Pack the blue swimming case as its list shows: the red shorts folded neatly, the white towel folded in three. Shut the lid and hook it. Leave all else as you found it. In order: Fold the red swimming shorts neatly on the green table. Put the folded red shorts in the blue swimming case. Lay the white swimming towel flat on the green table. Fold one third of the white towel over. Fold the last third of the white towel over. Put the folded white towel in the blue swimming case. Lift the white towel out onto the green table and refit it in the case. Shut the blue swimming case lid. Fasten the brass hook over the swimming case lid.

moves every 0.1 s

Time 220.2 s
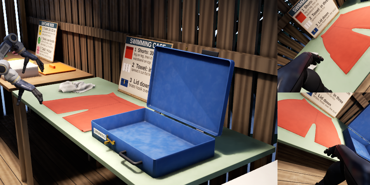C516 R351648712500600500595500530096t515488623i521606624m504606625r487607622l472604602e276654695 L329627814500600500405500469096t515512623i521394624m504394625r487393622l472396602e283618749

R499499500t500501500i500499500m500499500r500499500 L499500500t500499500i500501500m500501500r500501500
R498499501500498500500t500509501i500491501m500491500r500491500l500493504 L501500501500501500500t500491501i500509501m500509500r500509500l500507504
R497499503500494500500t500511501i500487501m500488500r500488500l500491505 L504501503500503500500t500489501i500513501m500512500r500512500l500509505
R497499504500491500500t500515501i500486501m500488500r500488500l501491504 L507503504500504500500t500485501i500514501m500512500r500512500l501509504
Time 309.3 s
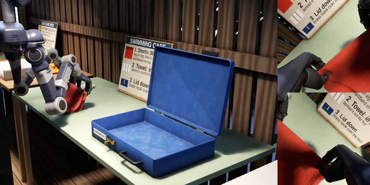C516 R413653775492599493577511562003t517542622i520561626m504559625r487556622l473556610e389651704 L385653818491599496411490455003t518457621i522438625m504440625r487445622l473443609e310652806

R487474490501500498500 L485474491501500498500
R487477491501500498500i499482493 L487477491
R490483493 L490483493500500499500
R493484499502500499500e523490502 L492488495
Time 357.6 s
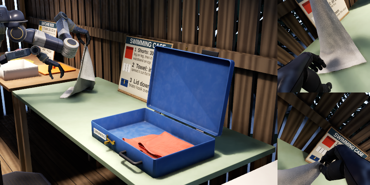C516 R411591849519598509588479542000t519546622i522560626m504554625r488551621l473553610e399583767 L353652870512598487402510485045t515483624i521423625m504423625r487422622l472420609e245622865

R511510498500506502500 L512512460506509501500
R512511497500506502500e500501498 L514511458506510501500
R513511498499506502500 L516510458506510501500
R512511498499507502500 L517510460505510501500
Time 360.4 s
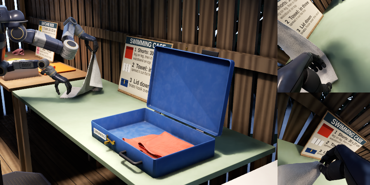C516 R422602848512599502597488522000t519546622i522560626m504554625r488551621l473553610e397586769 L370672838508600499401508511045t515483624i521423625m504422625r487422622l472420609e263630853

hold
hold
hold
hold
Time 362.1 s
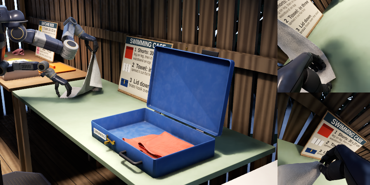C516 R422603848512599502597488522000t519546622i522560626m504554625r488551621l473553610e397586769 L370675839509600499401509511045t515483624i521423625m504422625r487422622l472420609e262630854

L499504500
L499503499
hold
hold
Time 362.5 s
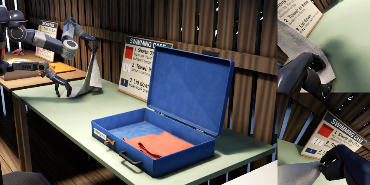C516 R422602848512599502597488522000t519546622i522560626m504554625r488551621l473553610e397586769 L370676839509600499401509511046t515483624i521423625m504422625r487422622l472420609e262630854

Lt500501501
hold
L499503499500500499500t500496500i500502500m500501500r500506500l500506500
Lt501487498i500507499m500504499
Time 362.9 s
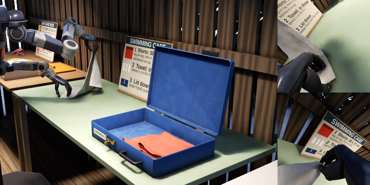C516 R422602848512599502597488522000t519546622i522560626m504554625r488551621l473553610e397586769 L370676839509600499401509511044t514483624i521424625m504423625r487424622l472423609e262630854

Lt502477495i499512498m500506499r500506500
Lt503471492i499514497m500508498l500503500
L500502499500500498500t502478493i500512497m500508498r500504500l500504500
Lt501487496i500510498m500508499r500505500l500505500
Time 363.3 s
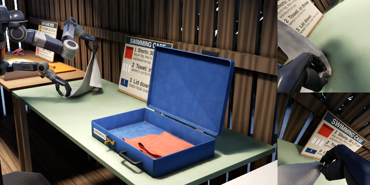C516 R422603848512599502597488522000t519546622i522560626m504554625r488551621l473553610e397586769 L370677839511599499401511511007t517456618i521437623m504432623r487430622l472428609e262630854

Li500508499m500507500r500506500l500506500
Lt501494499i500508499m500506500r500506500l500505500
Lt501491497i500509498m500506499r500505500l500505500
L499501500500500500500t501491497i500510498m500506499r500505500l500505500
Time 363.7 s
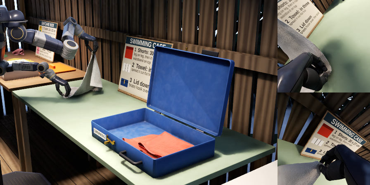C516 R422602848512599502597488522000t519546622i522560626m504554625r488551621l473553610e397586769 L370676839511599499401511511004t517456619i521439624m504435624r487436622l472434609e262630855

L499502500500500499500t501489496i499511497m500507499r500504500
Lr500503500l500503500
Lt501487495i499512496m500507498r500503500l500503500
L499502500500500500500m501507498
Lt502486495i500513496m501507498r500503500
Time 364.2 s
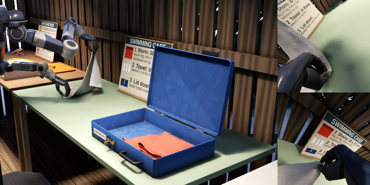C516 R422602848512599502597488522000t519546622i522560626m504554625r488551621l473553610e397586769 L370676839513599499401513511002t516456620i520439625m504438625r487441622l472440609e261630855

Lt502486494m501508498l501501500
L498503499500500500500t502485493i500514495r500502499l501502500
Lm500508497r500502499
Li499515495m500508497
L499503499500500500500
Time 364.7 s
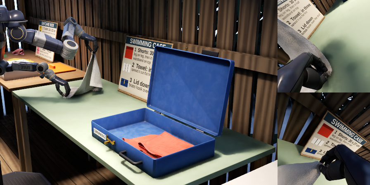C516 R422602848512599502597488522000t519546622i522560626m504554625r488551621l473553610e397586769 L370676839514599499402514511002t517456620i521439625m504438625r487443622l473442609e261630856

hold
Lt502484493m500508497r500502500l500501500
Li500515494
hold
Lm501509497
Lt501483492l500501500
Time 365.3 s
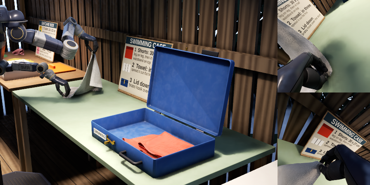C516 R422602848512599502597488522000t519546622i522560626m504554625r488551621l473553610e397586769 L371676839515599498402515511002t517456621i521440625m504439625r487444622l473443609e261630856

R500499498500501500500 L498499502500501501500
R500499496500502501500 L497490505500502502500i499516494
R500498494500502501500 L498481508500503502500
R500498492500503501500 L498475510500504502500r500501500
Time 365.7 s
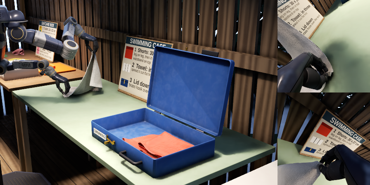C516 R423602846511599502598489519000t519545622i522560626m504554625r488551621l473553610e397586769 L370671841512599498402512514001t517456621i522440625m504441625r487445622l473444609e261629859

R500498490500503501500 L497472512500505502500t501482492e506495515
R499498489500504501500 L497470514501505502500e507493519
R499498488500505501500 L497469516501505502500m500507497r500501500l500501500
R499498487500505501500 L497468519500506501500i498516494m500507497
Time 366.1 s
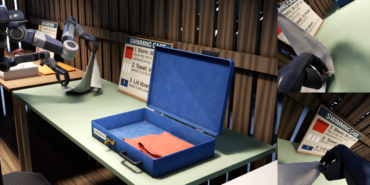C516 R423602841509600501599491513000t518545622i522560626m504554625r488551621l473553610e398587767 L369658848509600498403509522000t517456621i522440625m504442625r487446622l473444609e264626867

R499498486500505501500 L497466521500507501500
R499498485500506501500 L497465522500507501500
R498498485500506501500 L498465523500507501500t502482491i499517494r500501500
R497498484499506502500e502499494 L498464524501507501500
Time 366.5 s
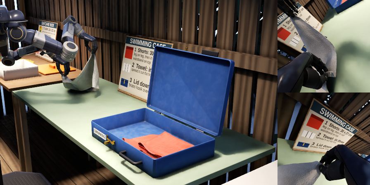C516 R422601835508600501600492504000t518545622i522560626m504554625r488551621l473553610e398588764 L368642859507600497406508533000t517456621i522440626m504442625r487447622l473445609e267618881

R497498483499507502500 L497464525501507502500t502481491m500507497
R497498483500507501500 L497465525500507502500l500501500
R497499484500506501500e501500492 L498466525500507501500
R497499485500506502500e507487488 L499466526501507501500m501507497r500501500
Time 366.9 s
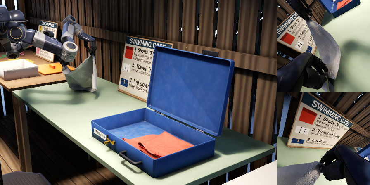C516 R422601829506600500600494495000t518545622i522560626m504554625r488551621l473553610e398588761 L367629869505600497409506542000t517456622i522440626m503443625r487447622l473445609e271608892

R497499486500506502500e511477485 L499467525501507501500t501480491i498517493
R497499486500506502500e510476485 L499469524501507502500
R496499486500506502500e508478486 L500470523501507502500
R496499487500506502500e506482488 L500471522501507501500i499518493
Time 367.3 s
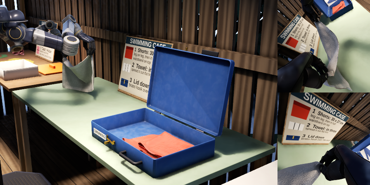C516 R420601822503600499599497485000t518545622i522560626m504554625r488551621l473553610e402578755 L367613881502600499415503553000t517456622i521440626m504443625r487448622l473446609e275596900

R496499488500505502500e505484488 L500474521501506501500
R496499489500504501500e504486489 L500476519501505501500l500501500
R496499491500504501500t500519490e503489491 L500479517501505501500m500507497
R497500491500504502500e502490493 L500482515501504501500
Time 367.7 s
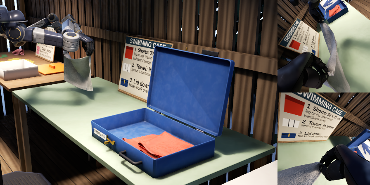C516 R419601818501600500598499478000t518545622i522560626m504554625r488551621l473553610e404572750 L367603890501600500420501560000t517456622i522440626m504444625r487448622l473446609e279588904

R498499493500503501500e501493496 L500487510500503501500
Re500499499 L499493504t501480490
hold
hold
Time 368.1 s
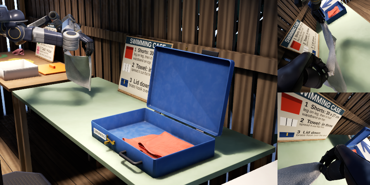C516 R419601817500600500597500477000t518545622i522560626m504554625r488551621l473553610e404570749 L367601892500600499421500561000t517456622i522440626m504444625r487448622l473447609e280584905

hold
hold
R499500499
L500500499
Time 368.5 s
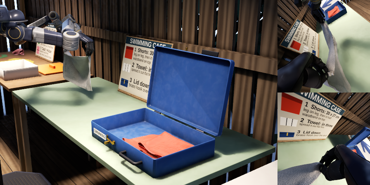C516 R419601817500600499597500477000t518545622i522560626m504554625r488551621l473553610e404570749 L367601892500600499421500561000t517456622i522440626m504444625r487448622l473447609e280584905

hold
L499500499
hold
hold
